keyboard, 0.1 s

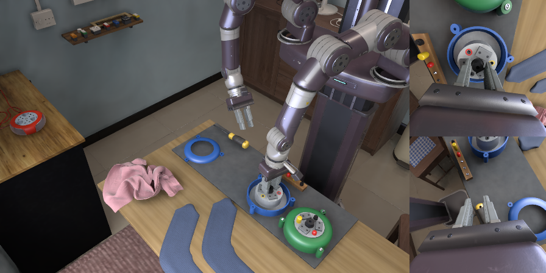R 164 847 1013, 28 79 -54, -89 0 -46, 27. L 225 900 745, -1 100 -1, -87 -1 -49, 31. Base. Camera 976, 0 67 75, 100 0 0

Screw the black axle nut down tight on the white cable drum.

L> q13
